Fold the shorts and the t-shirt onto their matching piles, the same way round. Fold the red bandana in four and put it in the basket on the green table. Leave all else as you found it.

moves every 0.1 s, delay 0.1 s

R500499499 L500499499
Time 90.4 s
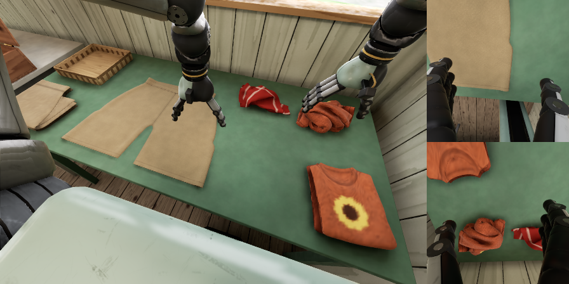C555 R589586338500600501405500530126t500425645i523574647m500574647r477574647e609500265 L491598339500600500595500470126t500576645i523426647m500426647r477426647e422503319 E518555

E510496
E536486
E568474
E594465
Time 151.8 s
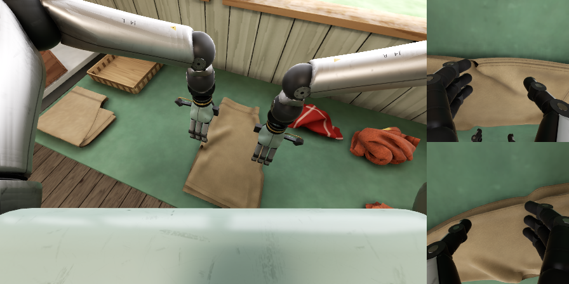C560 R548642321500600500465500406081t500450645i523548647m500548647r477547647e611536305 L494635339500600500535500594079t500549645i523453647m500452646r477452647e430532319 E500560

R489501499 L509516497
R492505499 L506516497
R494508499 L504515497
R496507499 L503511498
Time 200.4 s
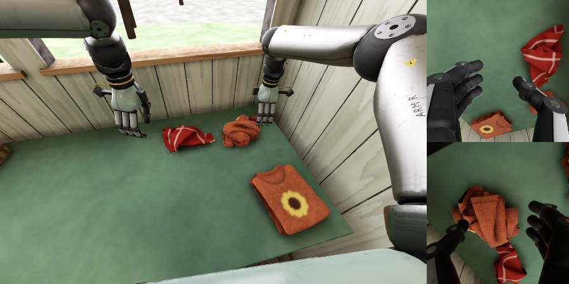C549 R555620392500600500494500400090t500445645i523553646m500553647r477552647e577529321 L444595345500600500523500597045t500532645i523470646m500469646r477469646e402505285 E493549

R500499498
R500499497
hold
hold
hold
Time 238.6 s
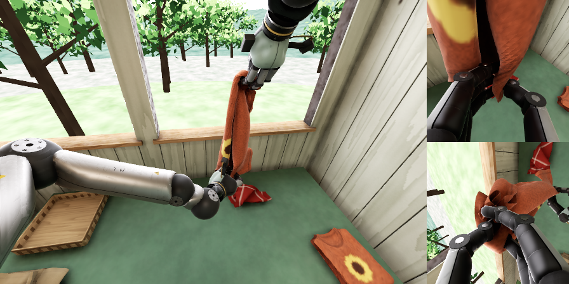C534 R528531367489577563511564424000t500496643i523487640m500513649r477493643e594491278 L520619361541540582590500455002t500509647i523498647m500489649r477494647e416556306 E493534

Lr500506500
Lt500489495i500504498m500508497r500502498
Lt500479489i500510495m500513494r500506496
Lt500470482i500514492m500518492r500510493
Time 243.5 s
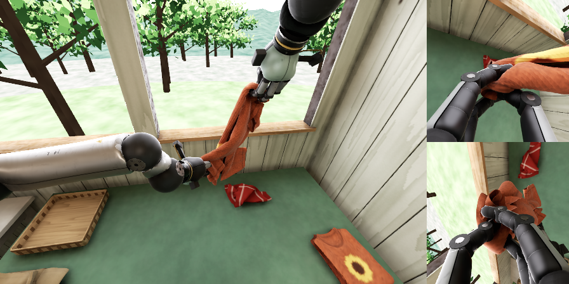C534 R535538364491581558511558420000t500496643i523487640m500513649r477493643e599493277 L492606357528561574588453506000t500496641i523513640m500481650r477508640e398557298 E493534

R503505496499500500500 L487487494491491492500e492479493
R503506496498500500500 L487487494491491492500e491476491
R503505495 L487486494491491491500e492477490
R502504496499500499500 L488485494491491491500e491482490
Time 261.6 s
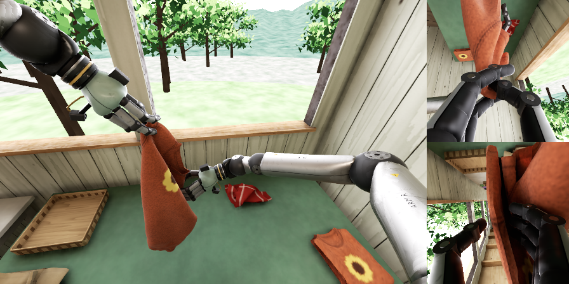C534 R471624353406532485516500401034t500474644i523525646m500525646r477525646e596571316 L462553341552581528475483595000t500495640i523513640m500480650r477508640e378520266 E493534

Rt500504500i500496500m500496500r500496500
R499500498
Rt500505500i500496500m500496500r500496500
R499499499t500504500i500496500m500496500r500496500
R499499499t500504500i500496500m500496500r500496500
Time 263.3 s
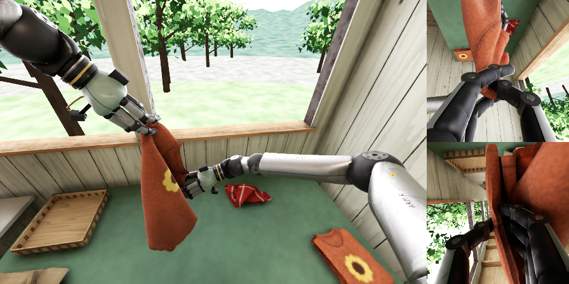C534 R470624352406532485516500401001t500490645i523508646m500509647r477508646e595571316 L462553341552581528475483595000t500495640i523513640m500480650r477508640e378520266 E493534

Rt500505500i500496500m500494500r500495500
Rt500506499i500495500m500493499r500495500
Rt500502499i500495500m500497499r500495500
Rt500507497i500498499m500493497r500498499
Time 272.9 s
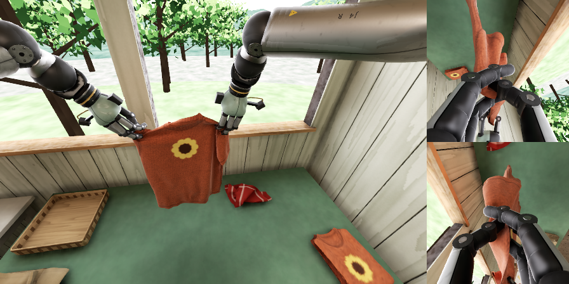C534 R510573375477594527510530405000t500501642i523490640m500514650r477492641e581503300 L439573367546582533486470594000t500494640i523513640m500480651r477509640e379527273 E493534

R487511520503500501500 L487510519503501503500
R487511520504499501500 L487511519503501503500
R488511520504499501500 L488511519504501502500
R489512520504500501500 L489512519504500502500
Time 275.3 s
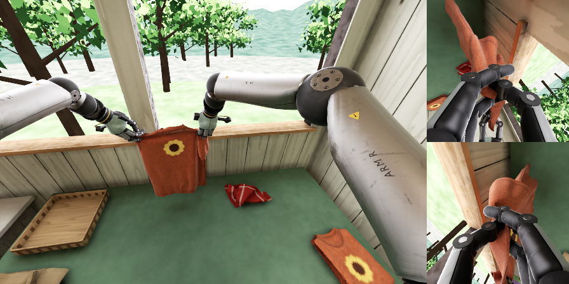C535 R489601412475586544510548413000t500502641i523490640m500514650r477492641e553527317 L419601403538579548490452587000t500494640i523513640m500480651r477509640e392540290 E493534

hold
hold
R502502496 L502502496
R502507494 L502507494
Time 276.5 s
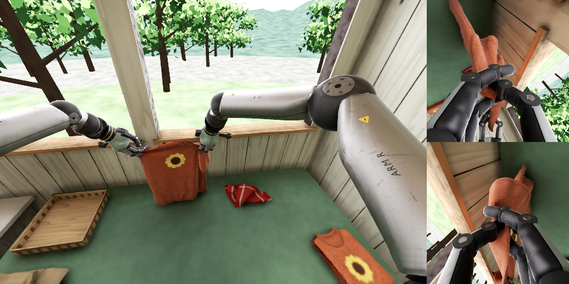C535 R491616404475586544509548413000t500502641i523490640m500514650r477492641e560531319 L420616395538579548490452587000t500494640i523513640m500480651r477509640e383546285 E493534

R504518483 L503518483
R505517483 L504517483
R504517483 L504517483500499501500
R504517483 L504517483
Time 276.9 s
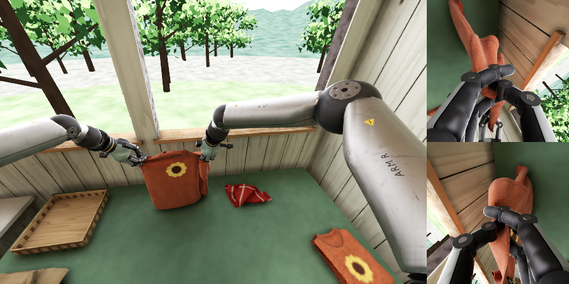C535 R492624397475586545510548413000t500502641i523490640m500514650r477492641e564533320 L422624389538579548490452587000t500494640i523513640m500480651r477509640e379550281 E493534

R505516483 L503517483
R505516482500500499500 L503516482
R504516482 L504516482
R504516481 L503516482500500501500
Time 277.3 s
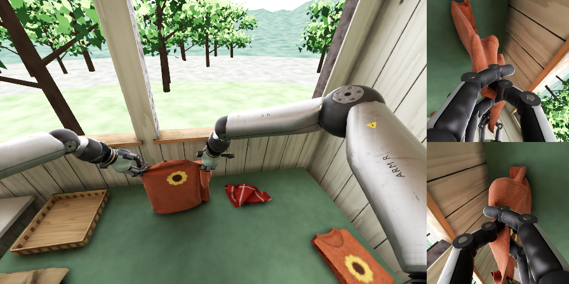C535 R493631391476586545510548413000t500502641i523490640m500514650r477492641e567535320 L422631383537579548489452587000t500494640i523513640m500480651r477509640e375553276 E493534

R505516481500501500500 L504516481
R505516481e507514503 L504515480
R505515480e511518503 L504515481500500501500
R505515480500500500500e508514502 L504515481
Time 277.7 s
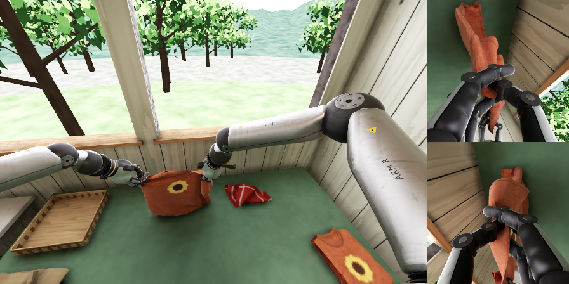C534 R494639382477586545509548413000t500502641i523490640m500514650r477492641e570539321 L424639374536580548490452587000t500494640i523513640m500480651r477509640e371557272 E493534

R504515480e503511502 L504515480
R504514481 L503514480
R504515480500500499500 L504515480
R505515480 L504515480500499501500
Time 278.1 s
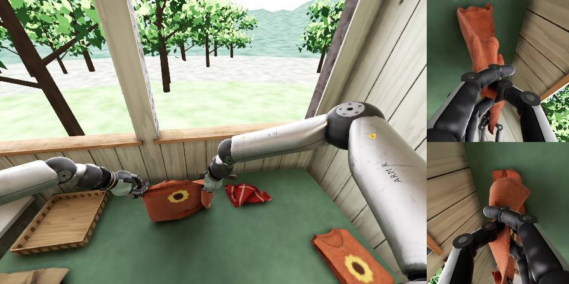C534 R496646374477586545510548413000t500502641i523490640m500514650r477492641e574544322 L425646366536580548490452587000t500494640i523513640m500480651r477509640e368559268 E493534

R504514480 L504515480
R505514480500501500500 L504515480
R505515480 L504514480
R505515479 L504515480500500501500
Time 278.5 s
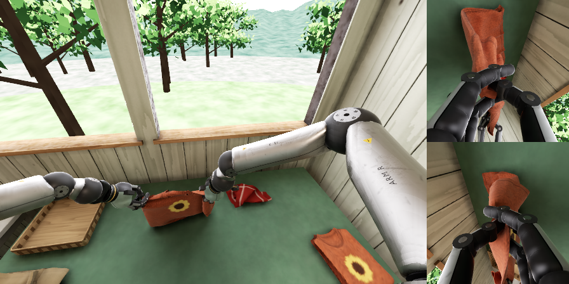C534 R497653366478587545509548413000t500502641i523490640m500514650r477492641e574547322 L427653358535580549489452587000t500494640i523513640m500480651r477509640e366562264 E493534

R505514479 L503514480
R505514480 L504515480e498502496
R505515480500500499500e496508501 L504515480500500501500e499503496
R505515480 L504514481
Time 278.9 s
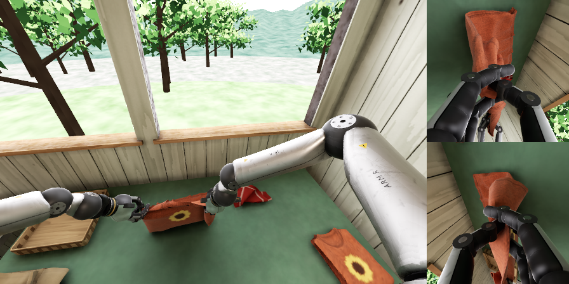C534 R498660358479587545509548413000t500502641i523490640m500514650r477492641e575551323 L428660350534581549490452587000t500494640i523513640m500480651r477509640e365564260 E493534

R504515481e501515501 L504515480
R504515481501501500500e506523499 L503515481500499501500
R505515480e504521501 L504515482
R505515481 L504515481501499502500
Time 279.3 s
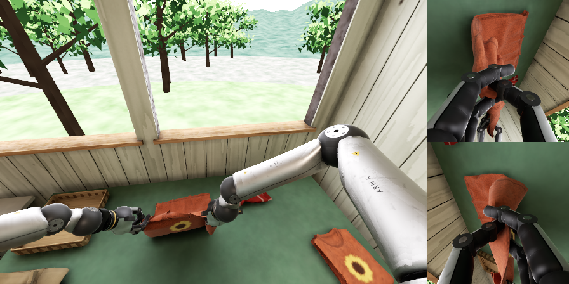C534 R500667350480587546509548413000t500502641i523490640m500514650r477492641e575557323 L429667342533581549489452587000t500494640i523513640m500480651r477509640e364567257 E493534

R504516480501500499500 L504516480
R503515481 L503515481
R504516481 L503516481500500501500
R504516481501501500500t500518488e502520498 L504516481501499502500e501505501
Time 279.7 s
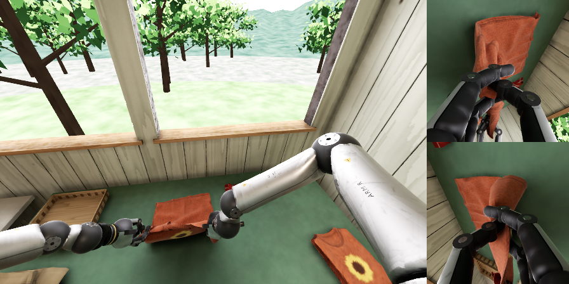C534 R501673342481586547510549413000t500502641i523490640m500514650r477492641e574563323 L431673334531581549490451587000t500494640i523513640m500480651r477509640e363570255 E493534

R504515480e506525496 L504516481501499502500e500505500
R505515480e505523496 L505515481
R505515481501500500500e499517497 L504515480500499501500
R504515481501500499500 L503515481501499502500
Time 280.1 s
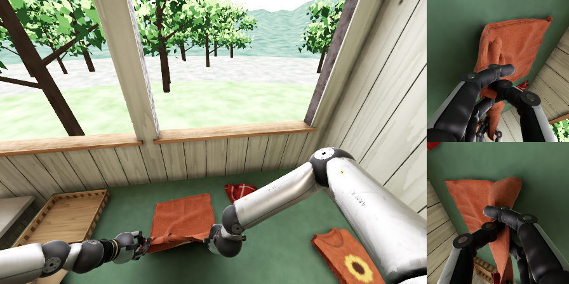C534 R502681334481586548509550414000t500502641i523490640m500514650r477492641e575573322 L432681326529581550490450586000t500494640i523513640m500480651r477509640e362574253 E493534

R504515480 L503516480
R504514480501501500500e503520496 L504515481501500501500
R504514480e506525492 L504514480501499501500
R505514480501500500500e504521493 L504513480501499502500e501514492
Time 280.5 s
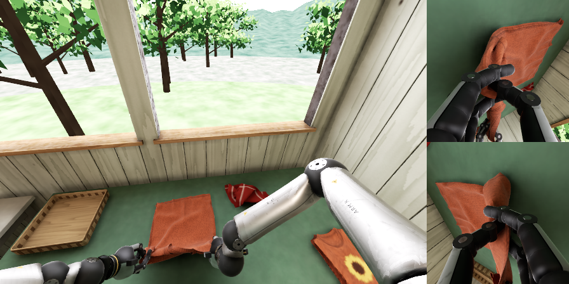C534 R504688326483586549509551414000t500502641i523490640m500514650r477492641e574580321 L433688318527581551490449586000t500494640i523513640m500480651r477509640e363578252 E493534

R505514479501500500500e499516495 L505513480e501514491
R505513479e495513495 L504513480
R504511479501500499500e494513497 L503512480501499501500
R504511479 L503512479501499502500
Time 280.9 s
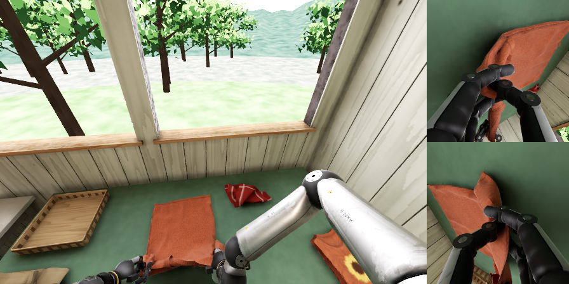C534 R505694318483585550509552415000t500502641i523490640m500514650r477492641e574589319 L434694310526582552490449585000t500494640i523513640m500480651r477509640e363583249 E493534

R505511479501501500500 L504511479
R505511478 L505510478501500501500e502513490
R505510477502500500500 L504510478502499501500
R505509477 L503509477503499501500
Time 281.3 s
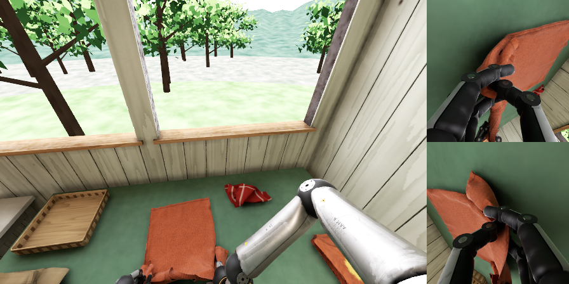C534 R506699309484585551509553415000t500502641i523490640m500514650r477492641e572595316 L436699301524582553490448585000t500494640i523513640m500480651r477509640e364588246 E493534

R505508477502500501500 L504509477
R505507478502500501500 L504508477502500500500
R505507479502500500500 L504507480502500500500
R504506482 L504506483502500501500e502511489
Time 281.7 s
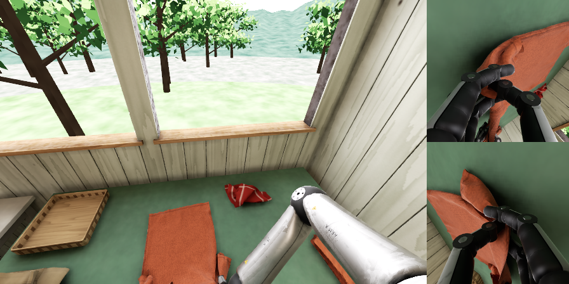C534 R508703299484583554509555417000t500502641i523490640m500514650r477492641e568600315 L437703290523580556490445583000t500494640i523513640m500480651r477509640e365593242 E493534

R503504487 L503504487
R503502492501500501500 L502502491501500500500
R502501495 L501500496
hold
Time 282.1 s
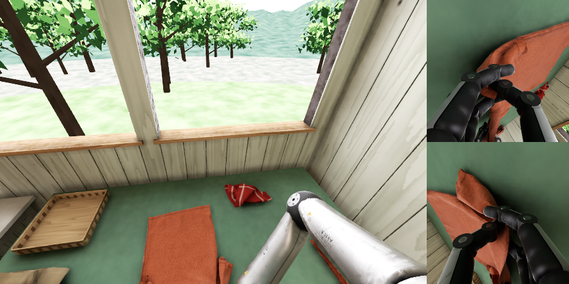C534 R509705294483582555509557418000t500502641i523490640m500514650r477492641e565603314 L438705286523579557490444582000t500494640i523513640m500480651r477509640e365596239 E493534

L500499499
hold
R502499499
L501499499 E507514
E520540
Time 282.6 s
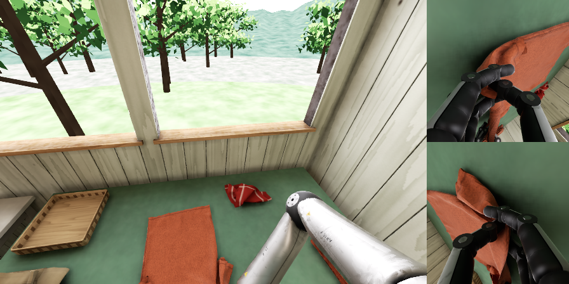C535 R509705294483582555509557418000t500502641i523490640m500514650r477492641e565603313 L438705286523579557490444582000t500494640i523513640m500480651r477509640e365596239 E493535

E534568
E541583
E537574
E524548
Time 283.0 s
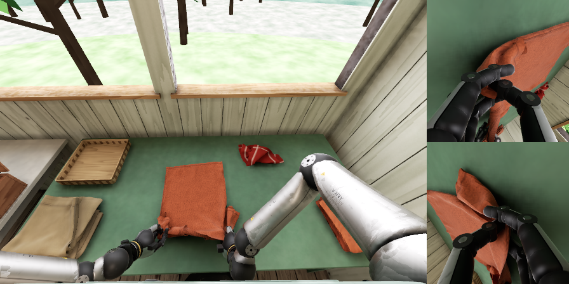C550 R518699295491582557498557418000t500502641i523490640m500514650r477492641e576597306 L447699296531579553501444583000t500494640i523513640m500480651r477509640e368590260 E501550

hold
hold
hold
hold
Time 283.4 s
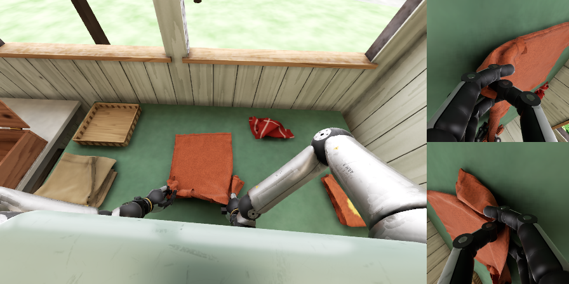C557 R522697295494582557493557418000t500502641i523490640m500514650r477492641e580595303 L451696301534579551506444583000t500494640i523513640m500480651r477509640e370588269 E504557

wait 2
Rt500517489m500474489 Lt500485490i500499501m500529489r500499501
Rt500504496i500512504m500485493r500509503 Lt500499497i500487504m500518492r500488504
Rt500480503i500525506m500506497r500528506 Lt500523504i500473507m500499496r500470507
Rt500465504i500537506m500517497r500533505 Lt500534505i500461506m500488496r500467506
Rt500464504m500515497r500535502 Lt500540505i500469504m500484497r500465504
Rt500473502i500519501m500516498r500523500 Lt500530502m500483498r500477501
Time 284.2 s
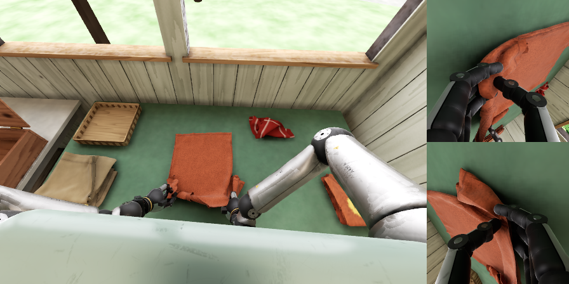C557 R522696295494582557493557418010t500490643i523510645m500518648r477512647e581595303 L451696301534579551506444583010t500508643i523492645m500480647r477488646e370588269 E505557

Rt500487500i500513500m500508499r500512499 Lt500515500i500486500m500488498r500484500
Lr500490499
Rt500499500i500505500
Lm500500499
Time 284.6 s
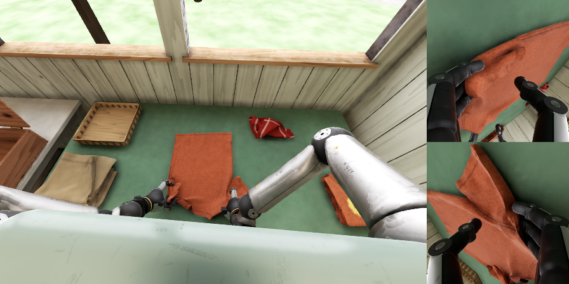C557 R522696295494582557493557418049t500465645i523531647m500533646r477533646e581594303 L451696301534579551506444583055t500535645i523470647m500462645r477465647e370588269 E505557

Lm500502501r500499500
Lm500504501r500501500
Rr500499500 Lm500504501r500502500
Lm500505501r500503500
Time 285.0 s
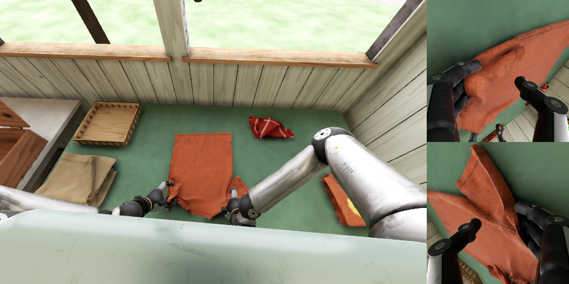C557 R522696295494582557493557418050t500465645i523533647m500533646r477534646e580594303 L451696301534579551506444583055t500535645i523467647m500462646r477462646e370588269 E505557

Lm500505501r500503500
Lr500503500
Lm500504500r500503500
hold
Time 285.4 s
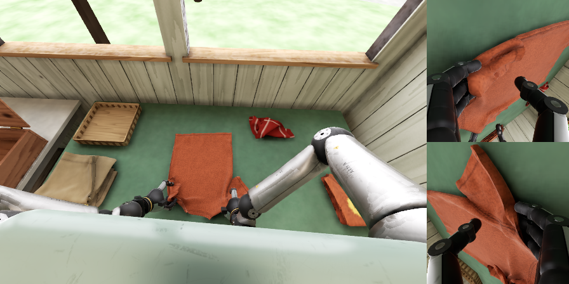C557 R522696295494582557493557418050t500465645i523533647m500533646r477533646e580594303 L451696301534579551506444583051t500535645i523467647m500467647r477466646e370588269 E505557

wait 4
L502499499r500500501
Lm500500499
hold
hold
hold
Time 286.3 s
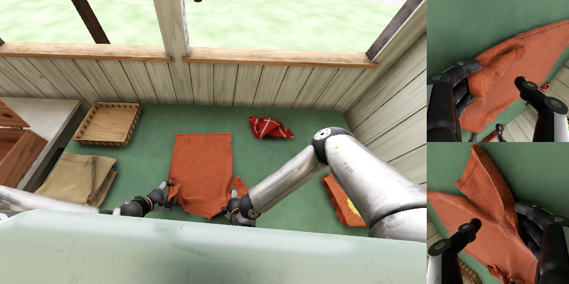C557 R522696295494582557493557418050t500465645i523533647m500533646r477533646e580594303 L451696301534579551506444583050t500535645i523467647m500468646r477467647e371588269 E505557

R501499495499500500500 L501499495499500501500
R500499490497500500500 L501499490497500502500
R500499485495500500500 L500499485495499502500m500500501
R500499481493500500500 L500499482494499502500r500500499
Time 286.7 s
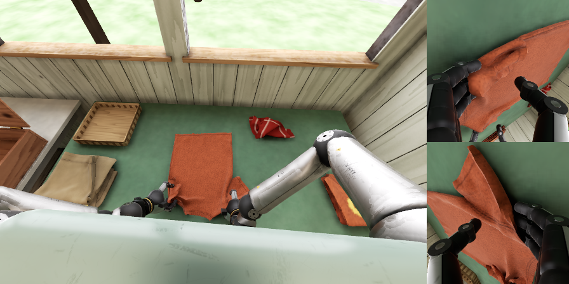C557 R522696293494583555493555417050t500465645i523533647m500533646r477533646e582596302 L452696299533581549507446584050t500535645i523467647m500468646r477467647e370587269 E505557

R499498479491500500500 L500499479493499503500
R499498479491500501500 L500499479491499504500r500499499
R498497478489500500500 L501498478489498505500
R497496480488500499500 L501497479488498507500m500499500
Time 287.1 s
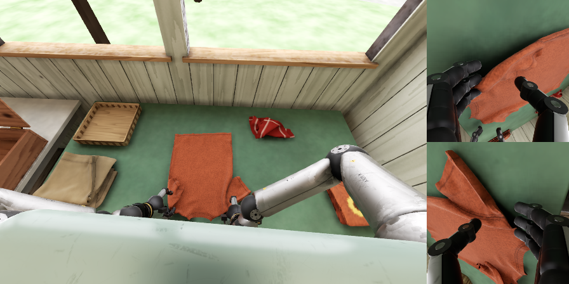C557 R521696285494589544493544410050t500465645i523533647m500533646r477533646e591602294 L451696290528587541508456589050t500535645i523467647m500467647r477468646e369586268 E505557

R501495484488501498500e513539448 L502495482487498507500
R500493489488501498500e495532463 L502493487487498507500
R501491496491501499500e482502510 L499491494491499507500
R503488501494501499500e476473547 L496488499494499507500
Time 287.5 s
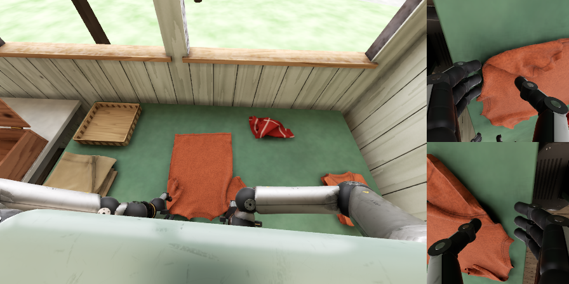C557 R520694277496597524492524403050t500465645i523533647m500533646r477533646e597617275 L451694283517596524508475596051t500535645i523467647m500467647r477467646e369584272 E505557

R508483505495501498500e478459555 L495483501494499506500
R510478504495501497500e484459548 L493477502494499506500
R513474503495500498500e490458537 L491474501495499506500
R514473503494500498500e497456531 L489473501495499507500
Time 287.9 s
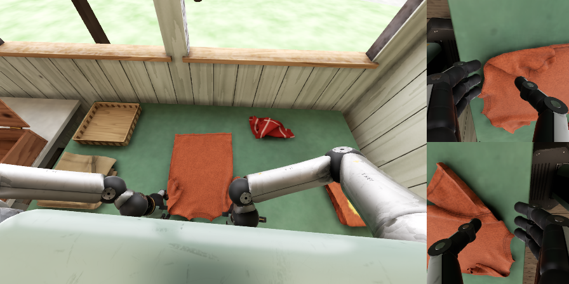C557 R524686278499598518492517402050t500465645i523533647m500533646r477533646e590603293 L448685283509598517508483598051t500535645i523467647m500467647r477467646e371580276 E505557

R514476503494500498500e501458525 L489476502495499506500
R512480504495500499500e504463518 L489480504495499506500
R512483505497500499500e507467513 L488484504496500504500
R514484505498500499500e509468510 L488485505497500502500
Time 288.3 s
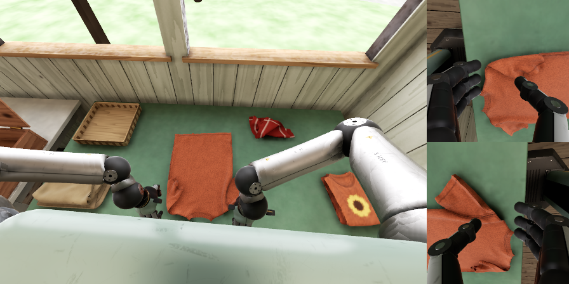C557 R529676280500599510492510401050t500465645i523533647m500533646r477533646e590587304 L443676285501599511508489599051t500535645i523467647m500467647r477467646e373576283 E505557

R514485505498500500500e512467507 L488486505
R514486505498500500500e514468505 L489486505499500501500
R515486506e515469503 L488486505498500500500
R517486507498500500500e519472498 L488486507498500500500
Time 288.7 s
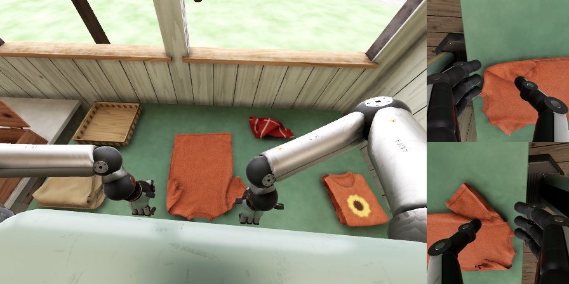C557 R534671282501600508492508401050t500465645i523533647m500533646r477533646e594573308 L438671287500600508508492599051t500535645i523467647m500467647r477467646e370570281 E505557

R517487508e523478494 L487487508
R517488508499500500500 L487487508499500500500
R518489509499500500500 L486488509498500500500
R520489510498500500500 L485488510
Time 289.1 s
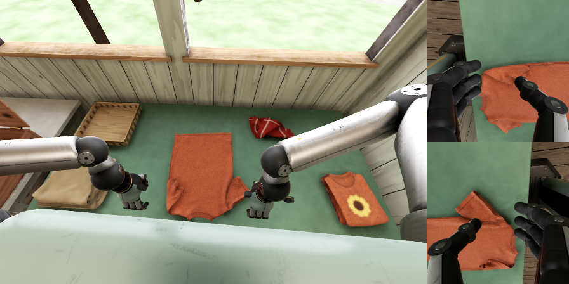C557 R541665286501600506492506400050t500465645i523533647m500533646r477533646e603563305 L432665291501600506508494599051t500535645i523467647m500467647r477467646e365565275 E505557

R520489510 L485489510499500501500
R520490510499500500500 L485490510499500501500
R521491511499500500500 L484491512499500500500
R522493512498500500500e525494479 L483492512499500500500
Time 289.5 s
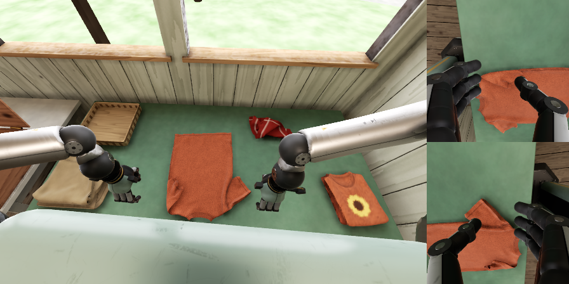C557 R550660291501600504492504400050t500465645i523533647m500533646r477533646e615557299 L425660296500600504508496600051t500535645i523467647m500467647r477467646e362560269 E505557

R522494512 L483493512499500500500
R523494513499500500500 L482493513498500500500
R522495513 L483495513
R519497510499500500500 L486496511
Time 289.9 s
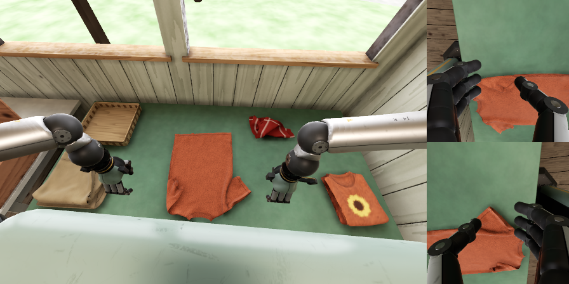C557 R561657297501600501492501400050t500465645i523533647m500533646r477533646e625554289 L416657303500600501509499600051t500535645i523467647m500467647r477467646e360558265 E505557

R515498508 L489498508
R511499505 L492498505499500501500
R506499503 L496499502
L499499501500500500500
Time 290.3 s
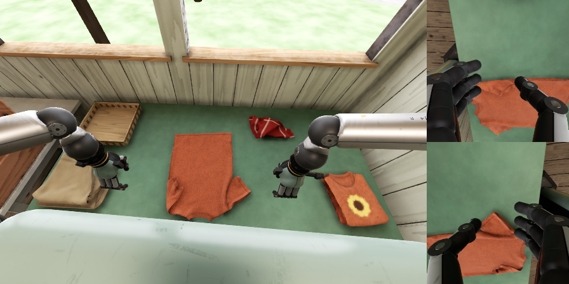C557 R566657301500600500492500400050t500465645i523533647m500533646r477533646e630552284 L412656306500600500509500600051t500535645i523467647m500467647r477467646e360557263 E505557

hold
hold
hold
B505505496
B515514486
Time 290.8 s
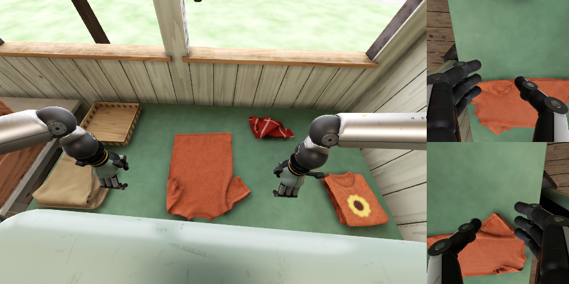C557 R567656301501600500492500400050t500465645i523533647m500533646r477533646e630552284 L412656306500600500509500600051t500535645i523467647m500467647r477467646e360557263 E505557

B526523475
R497500504499500500500 B532527470
B531526472
B521519481
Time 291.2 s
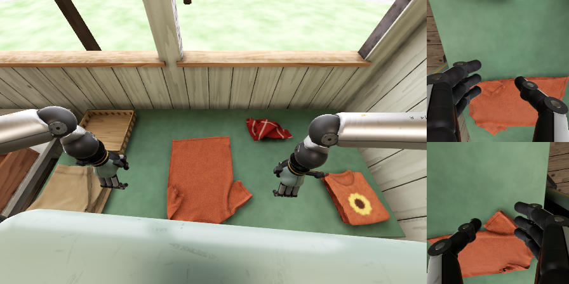C557 R566656302500600500492500400050t500465645i523533647m500533646r477533646e629552285 L411656307500600500509500600051t500535645i523467647m500467647r477467646e359557265 E505557

B509508491
hold
hold
R503500497
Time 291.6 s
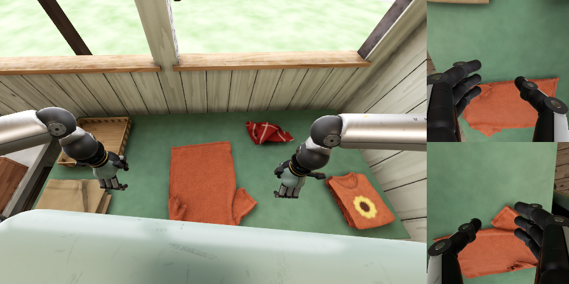C558 R568656299501600500492500400050t500465645i523533647m500533646r477533646e632552280 L413657304500600499508500600051t500535645i523467647m500467647r477467646e362556261 E505557

hold
hold
hold
hold
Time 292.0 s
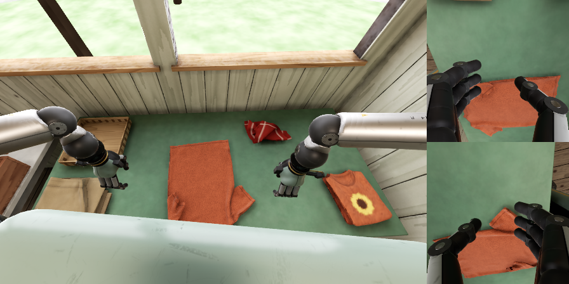C557 R567657301500600500492500400050t500465645i523533647m500533646r477533646e630552284 L412656307500600500508500600051t500535645i523467647m500467647r477467646e360557264 E505557

hold
hold
hold
R500499501
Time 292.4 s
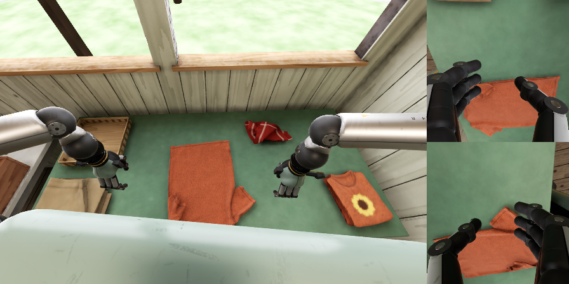C557 R567656301500600500492500400050t500465645i523533647m500533646r477533646e630552284 L412656306500600500509500600051t500535645i523467647m500467647r477467646e360557263 E505557

Re500503500 L500499501e500506500
Re501506499 Le499510498
Re502507498 Le499513498
Re502507497 Le499513498
